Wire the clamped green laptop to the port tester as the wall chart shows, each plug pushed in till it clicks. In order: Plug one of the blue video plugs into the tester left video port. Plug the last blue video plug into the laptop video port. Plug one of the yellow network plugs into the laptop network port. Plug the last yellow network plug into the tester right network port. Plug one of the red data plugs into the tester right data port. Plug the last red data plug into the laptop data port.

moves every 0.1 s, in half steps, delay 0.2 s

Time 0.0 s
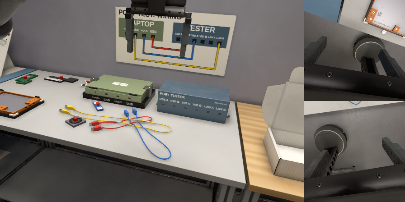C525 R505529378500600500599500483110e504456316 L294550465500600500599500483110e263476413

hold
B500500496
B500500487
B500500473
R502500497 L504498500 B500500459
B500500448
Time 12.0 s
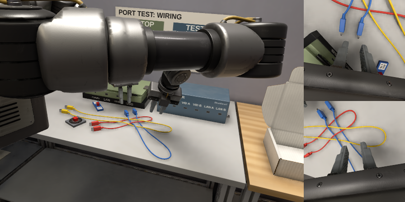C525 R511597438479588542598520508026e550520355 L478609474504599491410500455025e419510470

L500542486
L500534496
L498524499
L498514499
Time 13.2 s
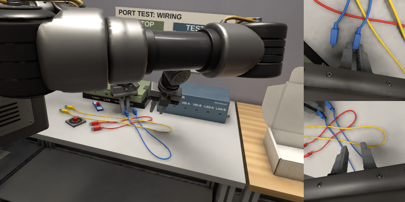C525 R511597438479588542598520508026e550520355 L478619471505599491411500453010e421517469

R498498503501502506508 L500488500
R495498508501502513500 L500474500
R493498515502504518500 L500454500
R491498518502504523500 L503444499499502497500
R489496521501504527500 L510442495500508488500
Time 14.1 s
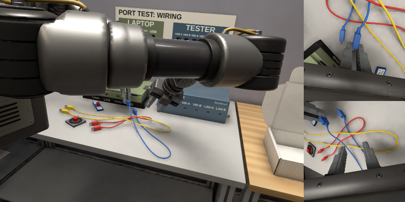C525 R508596444456578544588547504034e550527354 L482604469518598491409513461010e414507475

R490496522500504529500 L531498485506518466500
R491498518501502524500 L529500485506518466500
R492498516501502520500 L529500485507518467500
R492498512500502514500 L530500486509516468500
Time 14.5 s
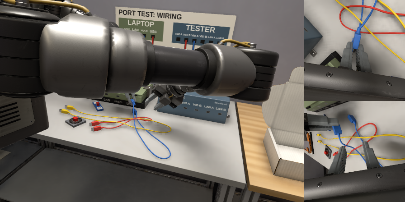C525 R506596448443569546578563502034e549531355 L488603466536593491410533473010e408508479

R496498507500500512500 L529500485509516468500
R498498503500500507500 L529500485509514468500
R499500502 L526500486511512469500
L522500488509512475500
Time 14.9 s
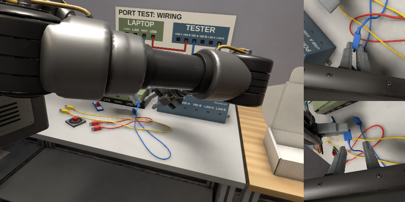C525 R505595451437562546571571502034e548535357 L494603463557581491418556487010e402515483

L517500489509510479500
L513500494505506484500
L510500495505504489500
hold
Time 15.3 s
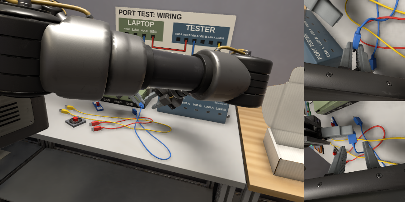C525 R505596451437562546571571502034e548535357 L498603461569572492427569496010e399520485

hold
L498500499499500497500
hold
L500500500500500500500
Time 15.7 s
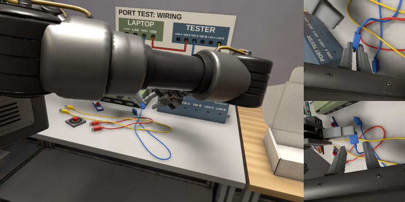C525 R505596451437562546571571502034e548535357 L499603461571570492429571498010e399521485

hold
hold
hold
R493506503
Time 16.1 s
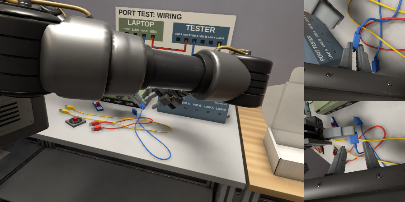C525 R505596451437562546571571502034e548535357 L499603461571570492429571498010e399521485

R486514507
R475522513
R470528516
R470528516
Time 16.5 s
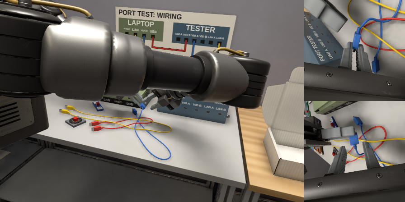C525 R502598452437562546571571502034e547537358 L499603461571570492429571498010e399521485

R479522515
R486514510e493502515
R491508506
R496502502
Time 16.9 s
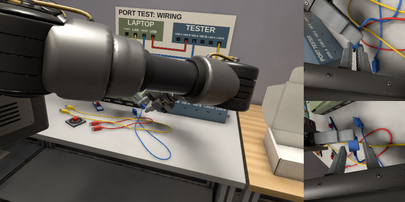C525 R497603455437562546571571502034e545540362 L499603461571570492429571498010e399521485

hold
hold
R500500500500500500466
hold
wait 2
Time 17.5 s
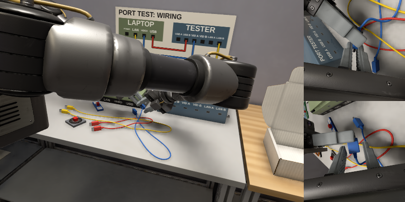C525 R497603456437562546571571502034e545540363 L499603461571570492429571498010e399521485

hold
hold
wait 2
L500500500500500500516
hold
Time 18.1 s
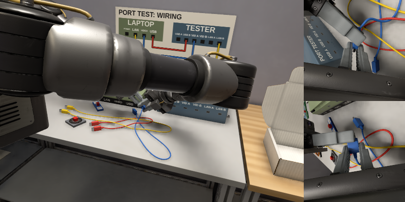C525 R497603456437562546571571502019e544540363 L499603461571570492429571498010e399521485

hold
hold
R499498497 L493494503
R500498493 L483482511e485480509
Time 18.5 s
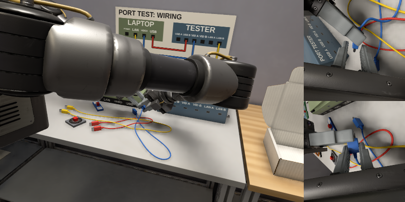C525 R497603456437562546571571502019e545540363 L499603461571570492429571498026e399521485

R505498489499500497500 L473474520498498503500e479466510
R513500484498502492500 L469476525495496511500e483462508
R529500485496506483500 L472482525491492521500
R541498491495508478500 L481490521489488528500
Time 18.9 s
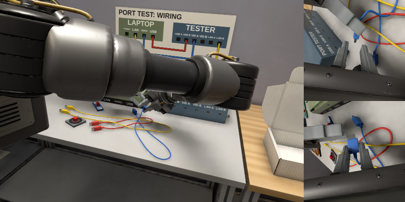C525 R498603453438564546572569501019e546539361 L494599465568573492427568496026e396516486

R551502495494510472500 L486502517488486533500
R560500499495512468500 L491504518490484534500
R565500499495512463500 L491504518490484534500
R565498499495512463500 L492504516493484533500
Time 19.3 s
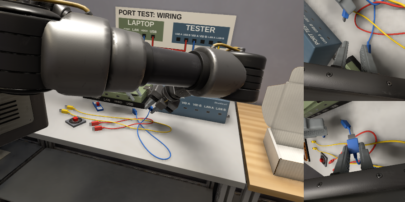C525 R508603452455575548584554494019e547533360 L491598469552585491415551483026e400509484

R564498501495512463500 L491506513493484533500
R564498504495514463500 L493506515494482532500
R564500504495514463500 L492508516495482533500
R564502504495514463500 L492512516495482533500
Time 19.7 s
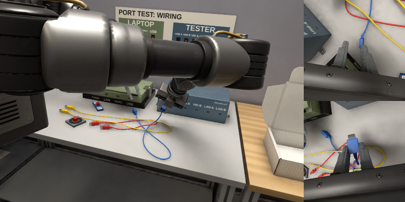C525 R521603453480585548594531484019e547527361 L489600472533594491409529470026e410507477

R562506507497514465500e492480519 L494512513497484531500
R557508511499512468500e490488522 L493514510498486525500
R545516515499508476500e488498526 L495512508500490519500
R531524522500506486500 L495512508501492517500
